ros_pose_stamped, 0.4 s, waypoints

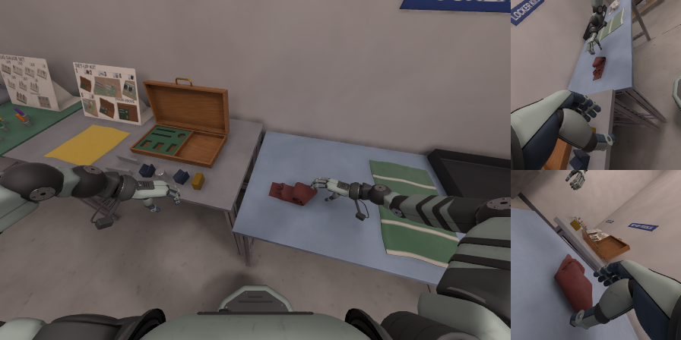R 509 -269 865, 24 41 -88, 44 76 48, 70, tips 12 -2 104, 18 81 106, 3 81 105, -11 82 102. L 383 270 998, 0 -1 -100, -50 86 -1, 42, tips 13 -12 104, 18 -67 105, 3 -67 106, -11 -67 102. Base. Head 0 50. Camera 130 -3 1468, 64 0 -77, 0 -100 0
right_pose: {position: {x: 0.5085, y: -0.2686, z: 0.8655}, orientation: {x: 0.251, y: 0.936, z: 0.237, w: 0.065}}
right_gripper: {position: 0.0705}
right_thumb: {thumb_x: 0.0125, thumb_y: -0.0022, thumb_z: 0.1044}
right_index: {index_x: 0.0181, index_y: 0.0809, index_z: 0.1057}
right_middle: {middle_x: 0.0035, middle_y: 0.0807, middle_z: 0.1053}
right_ring: {ring_x: -0.0107, ring_y: 0.0815, ring_z: 0.1018}
left_pose: {position: {x: 0.3832, y: 0.2703, z: 0.9979}, orientation: {x: 0.261, y: -0.965, z: 0.006, w: 0.002}}
left_gripper: {position: 0.0423}
left_thumb: {thumb_x: 0.0126, thumb_y: -0.0118, thumb_z: 0.1045}
left_index: {index_x: 0.0177, index_y: -0.0667, index_z: 0.1052}
left_middle: {middle_x: 0.0031, middle_y: -0.0667, middle_z: 0.1055}
left_ring: {ring_x: -0.0106, ring_y: -0.0673, ring_z: 0.1021}
base: {forward: 0.0000, left: 0.0000, turn_left: 0.000}
head: {pan: 0.000, tilt: 0.872}

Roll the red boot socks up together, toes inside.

right_pose: {position: {x: 0.5098, y: -0.2647, z: 0.8616}, orientation: {x: 0.258, y: 0.933, z: 0.241, w: 0.069}}
right_gripper: {position: 0.0668}
right_thumb: {thumb_x: 0.0125, thumb_y: 0.0013, thumb_z: 0.1044}
right_index: {index_x: 0.0181, index_y: 0.0789, index_z: 0.1057}
right_middle: {middle_x: 0.0035, middle_y: 0.0772, middle_z: 0.1053}
right_ring: {ring_x: -0.0107, ring_y: 0.0770, ring_z: 0.1018}
left_pose: {position: {x: 0.3839, y: 0.2725, z: 0.9970}, orientation: {x: 0.261, y: -0.965, z: 0.006, w: 0.002}}
left_thumb: {thumb_x: 0.0122, thumb_y: -0.0116, thumb_z: 0.1044}
left_middle: {middle_x: 0.0032, middle_y: -0.0669, middle_z: 0.1054}
base: {forward: -0.0001, left: -0.0002, turn_left: 0.000}
